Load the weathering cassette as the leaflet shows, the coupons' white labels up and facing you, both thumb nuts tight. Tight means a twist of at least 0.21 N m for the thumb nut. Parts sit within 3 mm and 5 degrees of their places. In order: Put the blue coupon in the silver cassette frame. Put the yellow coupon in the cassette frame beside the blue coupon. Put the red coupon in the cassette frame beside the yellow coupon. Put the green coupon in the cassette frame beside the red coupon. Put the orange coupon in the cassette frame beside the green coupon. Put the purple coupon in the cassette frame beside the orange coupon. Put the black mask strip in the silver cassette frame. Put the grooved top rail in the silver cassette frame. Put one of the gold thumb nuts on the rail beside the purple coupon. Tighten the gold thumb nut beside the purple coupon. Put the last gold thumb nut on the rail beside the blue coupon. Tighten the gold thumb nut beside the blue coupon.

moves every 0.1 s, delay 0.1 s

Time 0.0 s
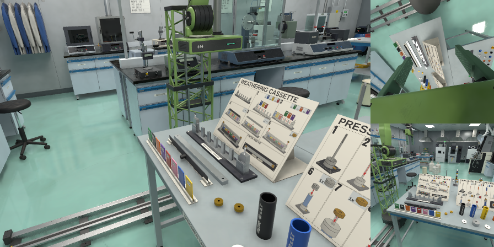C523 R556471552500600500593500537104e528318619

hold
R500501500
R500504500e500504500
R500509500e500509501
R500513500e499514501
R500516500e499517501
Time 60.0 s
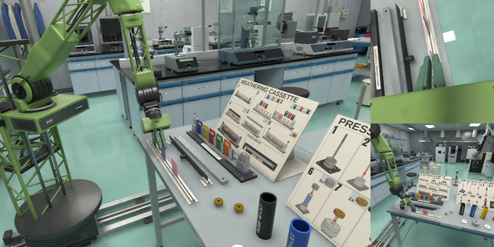C523 R477611451527576441409500458003e436451496

hold
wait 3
R500496500
R500490500
R500478500
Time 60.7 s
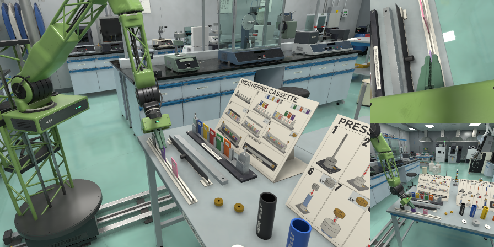C523 R477611451527576441409500458002e436450497

R503468499
R511464497
R522469495
R536480492
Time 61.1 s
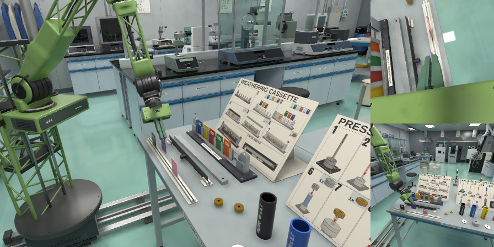C523 R479598450527576441409500458002e428441499

R546489489
R551496488500500499500
R552497487
R552497487
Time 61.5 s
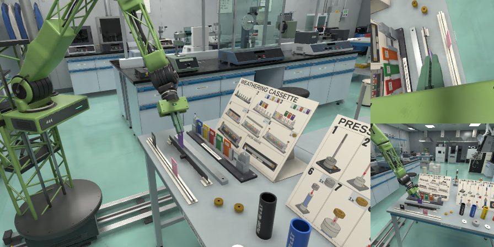C523 R498592446527576441409500459002e429442500

R553498487
R552497488
R552498487499500499500
R551498487
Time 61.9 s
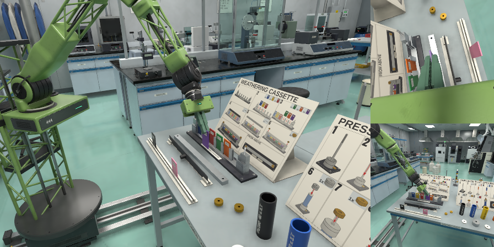C523 R521591441527576441409500459002e437451499

R549498488
R540501491
R528505494500500499500
R515507496
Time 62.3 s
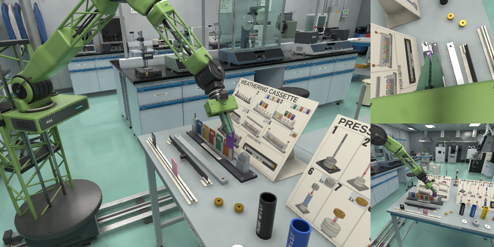C523 R542591436527576441409500459002e446462498

R505508498
R501505500
R500503500
hold
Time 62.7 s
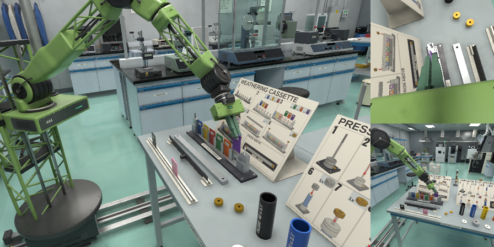C523 R546593435528576441409501459002e448466497

hold
hold
R500501500
R499502500500500501500
R499505500
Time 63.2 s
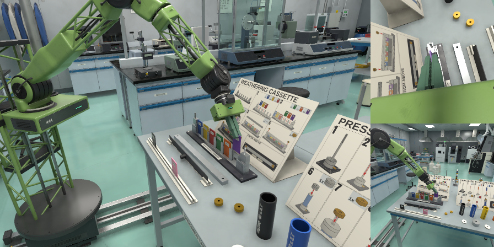C523 R546594435528576441409501459002e449466497

R500508500
R500514500
R500519500
R500522499
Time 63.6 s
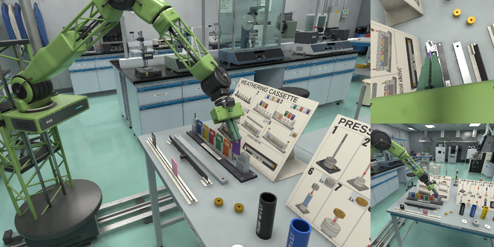C523 R546597435527576441409500459002e450468496

R500520500
R500515500
R500509500
hold
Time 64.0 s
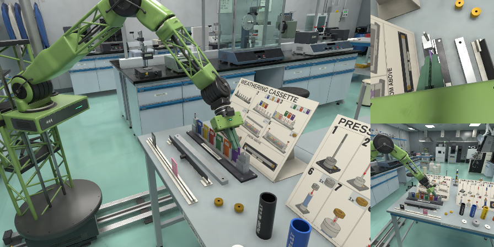C523 R546606435527576441409500459002e453474495

hold
hold
R500500500499500500512
hold
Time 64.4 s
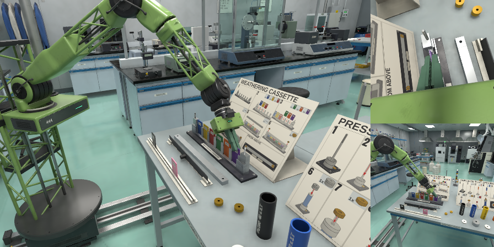C523 R546607435527576440409500459003e453474495

R500500500500500500500
hold
R500498500
R500495500
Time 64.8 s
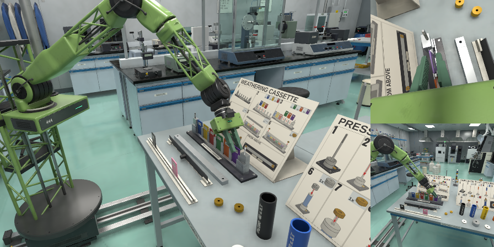C523 R546607435527575440409500459018e453474495

R499488500500500500512
R499480500500499501500
R494479503501493503500
R485486506503485505500
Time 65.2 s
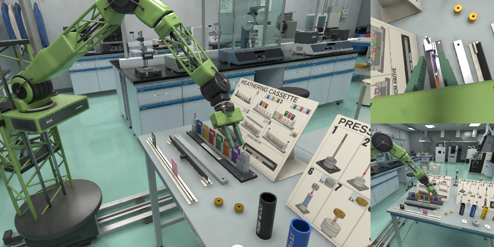C523 R546600436527576441410499457030e451471496

R475493508505477507500
R468500511506470509500
R466504513506468508500
R470504512505471505500
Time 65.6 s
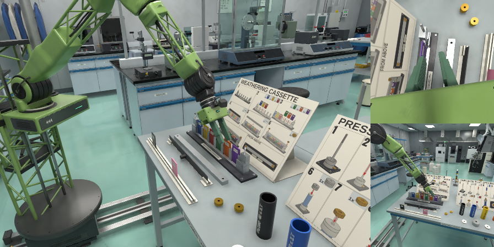C523 R534598440537583458433493426030e442459492

R474505511504475503500
R474505511504477503500
R476504510503479502500
R479503507503483500500
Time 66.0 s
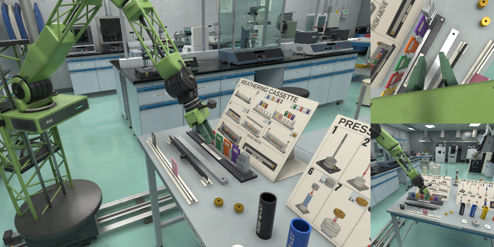C523 R523599444545587478465495406030e433451486

R481504507503485499500
R481504507502485498500
R479503509502482497500
R474503511502478496500
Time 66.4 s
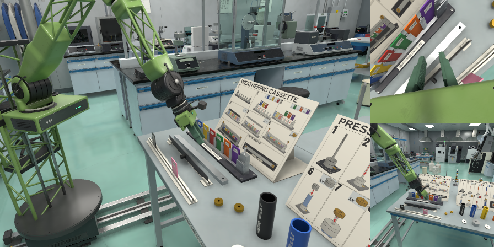C523 R515600448550586493489498401030e428448480

R470504512503476495500
R468507513503474492500
R468512513503475491500
R474516510503481492500
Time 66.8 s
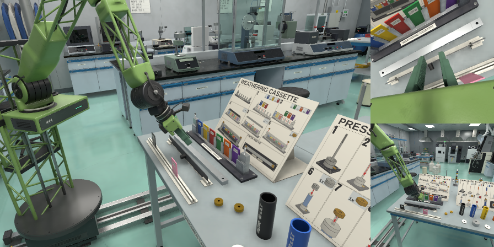C523 R501603453557581515525500403030e422448471

R482519507502487494500
R490520504501493496500
R496516501
R499510501501499500500
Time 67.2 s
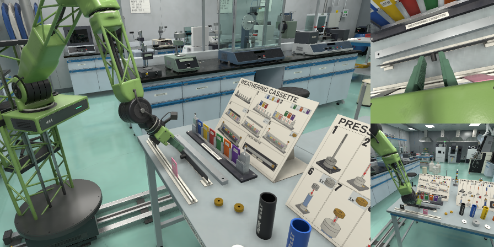C523 R495610455560575526541499409030e422454462

R500506500
hold
hold
hold
R502505501
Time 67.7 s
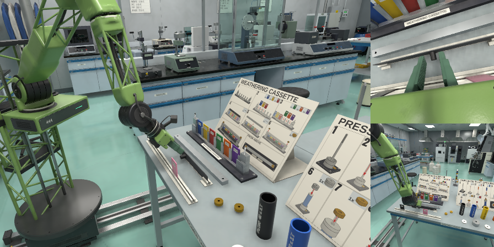C523 R494613455560575527541500409030e424456460

R504512502
R506520503
R506524503
R505519502
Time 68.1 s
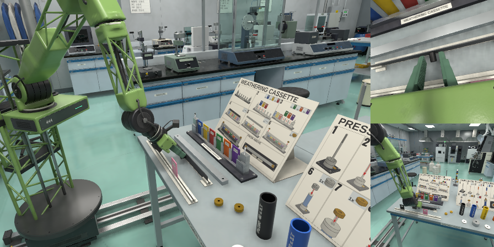C523 R496619456560575527542500409030e427461460

R503511501
hold
hold
R500500500500500500470
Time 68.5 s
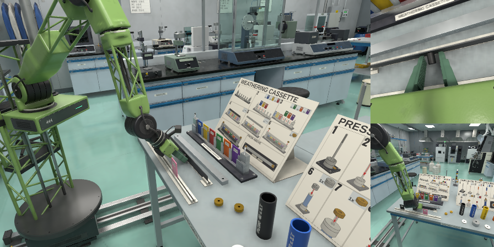C523 R498623457560575527541500409030e430465459

hold
hold
hold
hold
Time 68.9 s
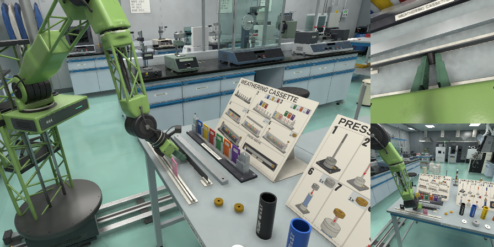C523 R498623457560575527542500409015e430466459

hold
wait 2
R500496500
R500492500
R500483500
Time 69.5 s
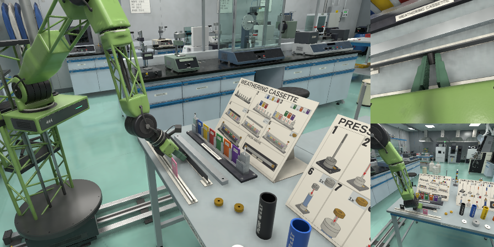C523 R498622457560575527541500409015e430465459

R501476501
R506474504
R515477507500500501500
R528484512499500502500
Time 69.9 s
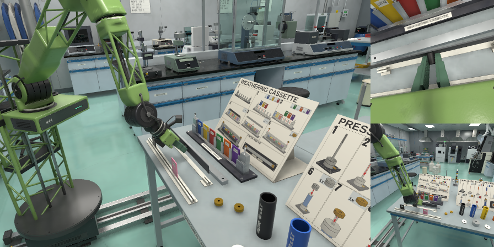C523 R500612458560576527541500409015e426458462

R540490518499500502500
R546494521499500502500
R545495520499500502500
R537497516
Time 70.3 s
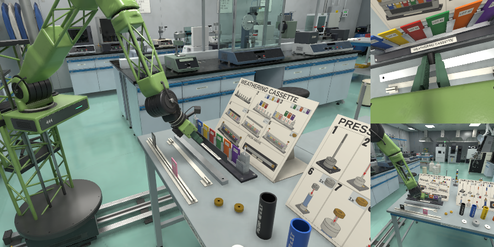C523 R517608466557578526542501409015e432457473

R527500512499500501500
R515503506
R506504503
R500503500
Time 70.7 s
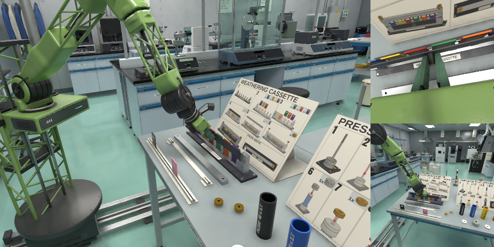C523 R527609470555579526542500409015e437460479

R499501500
hold
hold
hold
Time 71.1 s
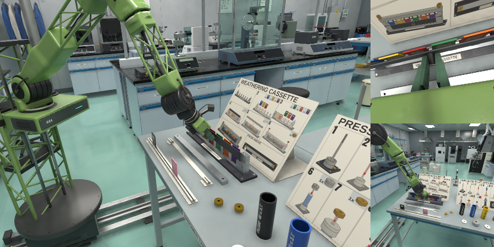C523 R527609470555579526542500409015e438460479

R501500499
R502501500
R502502500
R502503500
R502504500
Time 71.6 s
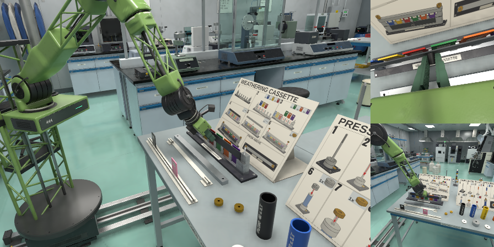C523 R528610470555579526542500409015e438461479

R501506500
R500510500
R500515500
R500517500
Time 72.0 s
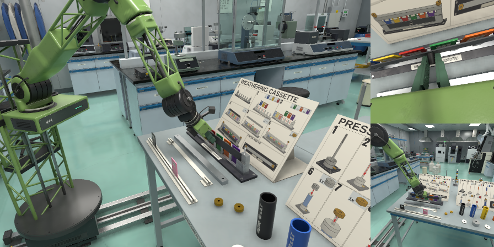C523 R528613470556579525542500409015e440463479

R500515500
R500514500
R500511499
R500501499
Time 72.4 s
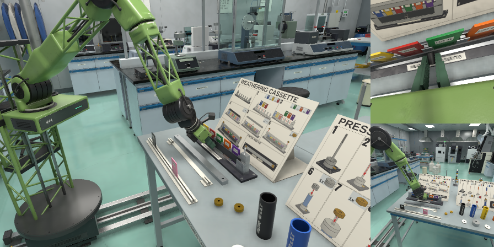C523 R528619471555579526542501409015e442468477

hold
hold
R500500500500500500513
hold
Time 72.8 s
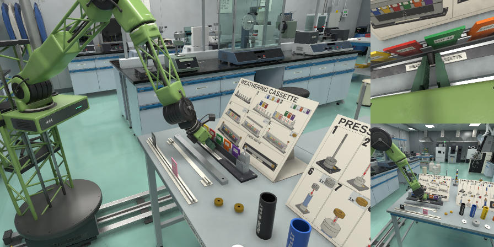C523 R528619470555579526542501409015e442468477

hold
hold
R500499500
R500495500
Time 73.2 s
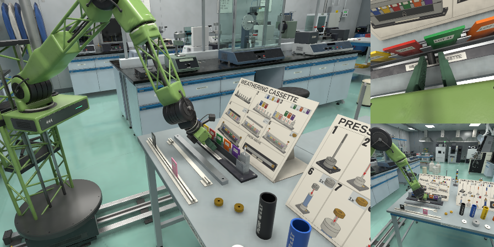C523 R528619470555579526542501409028e442468477

R498489499
R496478498
R495468498500500500506
R494463498500502501500
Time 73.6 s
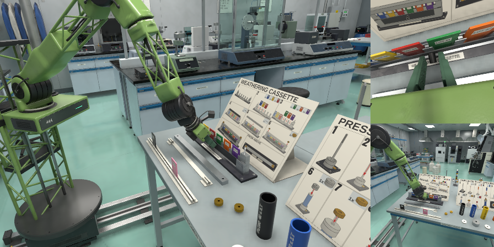C523 R527614470555579526541501409028e440464478

R493467497500505503500
R492478495500512506500
R492489494499520509500
R492499494499525509500
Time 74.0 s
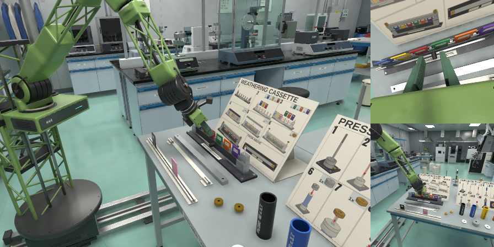C523 R524600468554582521532503405034e432452482

R491503494499528509500
R491506494498527507500
R492505495497524505500
R492504496497522504500
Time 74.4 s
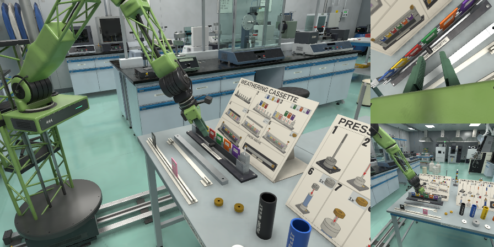C523 R520601465547588499493503400034e432448489

R493504496497520502500
R495503496497517501500
R496503497497514500500
R495502497497513499500
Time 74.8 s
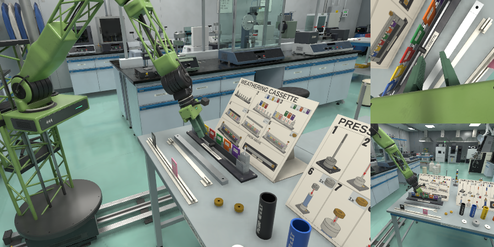C523 R518602464541589483464499407034e433448495

R495502497497513499500
R496502497497514499500
R495503497496517497500
R493502495495521495500
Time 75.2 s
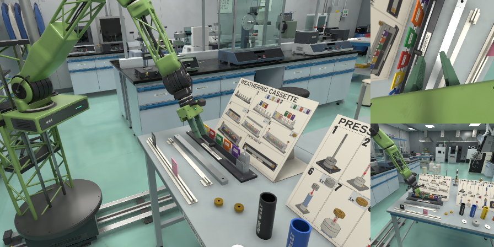C523 R516603462538588471445496416034e435448498

R492502494494524495500
R491503494493525493500
R491503495492525491500
R494501496494518492500
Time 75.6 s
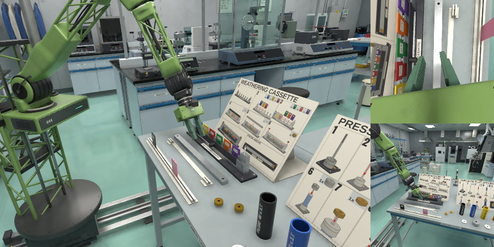C523 R512604460532581452420496441034e439451504

R497500498496510495500
hold
R499501500499501500500
hold
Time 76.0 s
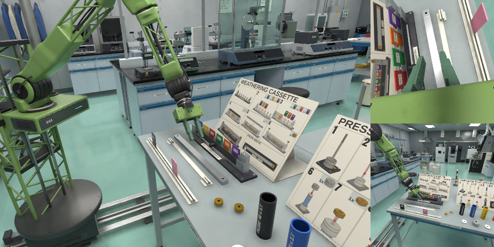C523 R511604459529576441410500457034e442453507

hold
R500504501
R500509500
R500516500
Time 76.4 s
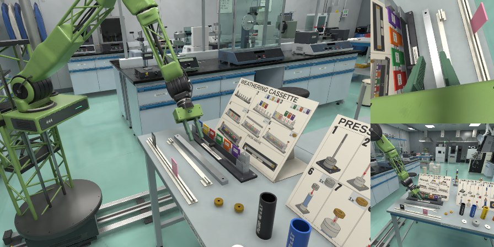C523 R510605459529575441410500457034e442454507

R500521500
R500525501
R500526501
R500524500
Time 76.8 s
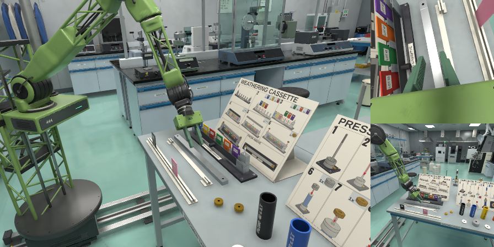C523 R510614459528575441410500457034e447460506

R500520500
R500514500
R500507501
hold
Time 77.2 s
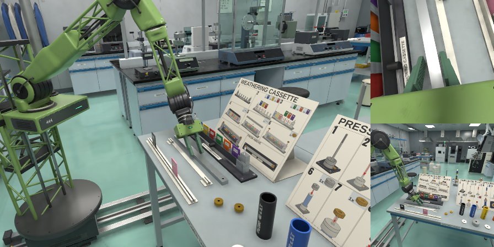C523 R510623459528575441410500457034e451467505

R500501500
R500500500500500500466
R500500500
hold
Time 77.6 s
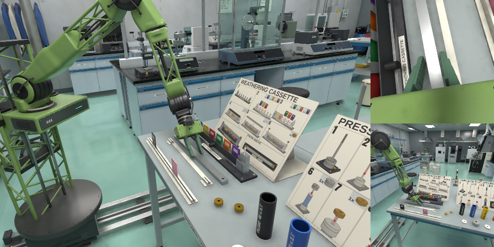C523 R510623459528575441410500457033e452468505

hold
hold
hold
R500496500
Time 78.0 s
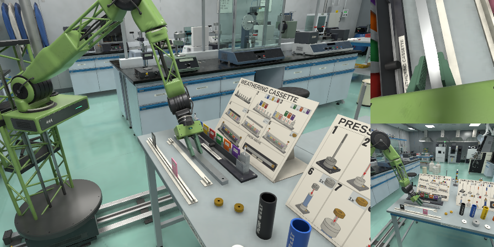C523 R510623459529575441410500457026e452468506

R500490500
R500475500
R500462500
R502453501
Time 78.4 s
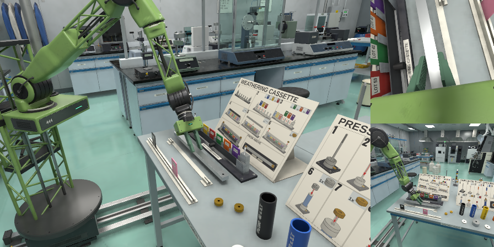C523 R511616459528576441410500457026e449464506

R506452503
R516455508500501500500
R527462513
R536475516499501500500
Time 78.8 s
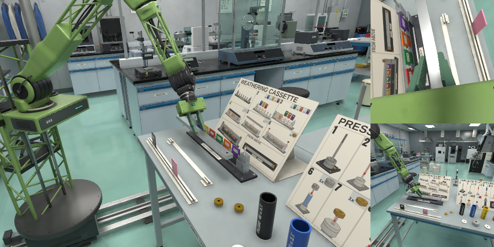C523 R515596461528576441410500457026e440450510

R538486516
R530495513500501499500
R519500509
R510502505
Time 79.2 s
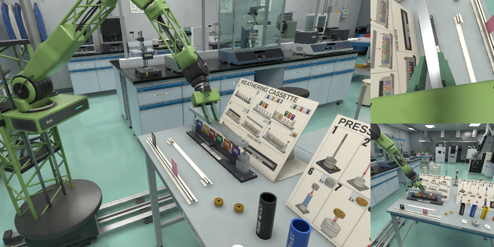C523 R529591468527576441409500459026e442452516

R503504502
hold
R500501500
hold
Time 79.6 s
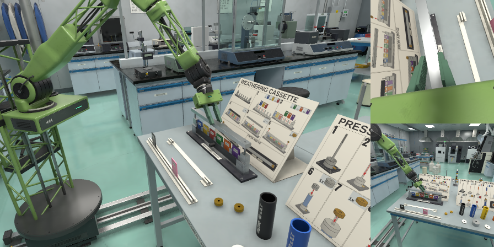C523 R531593468527576441409501459026e444454517

hold
hold
R500499500499500500500
hold
R500500500
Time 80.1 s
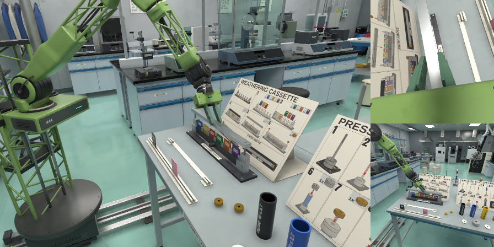C523 R531593468527575440409500459026e444454517

R499501500
R500502500
R500504500
R500507500
